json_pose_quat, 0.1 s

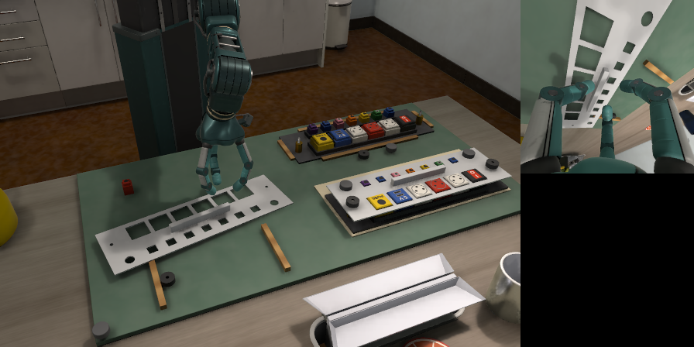R 272 -214 843, 20 -24 -95, 87 -40 29, 45, tips 0 -31 153, 27 15 153, -27 16 153. Base. Camera 827 -754 1457, -51 61 -61, 77 64 -1
{"arm": {"position": [0.272, -0.214, 0.843], "rotation": [0.158, 0.838, 0.522, 0.020], "gripper": 0.045, "thumb": [0.000, -0.031, 0.153], "index": [0.027, 0.015, 0.153], "middle": [-0.027, 0.016, 0.153]}, "base": [0.000, 0.000, 0.000]}

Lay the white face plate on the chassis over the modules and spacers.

{"arm": {"position": [0.268, -0.265, 0.831], "rotation": [0.093, 0.813, 0.574, -0.015], "index": [0.027, 0.016, 0.153], "middle": [-0.026, 0.016, 0.152]}}
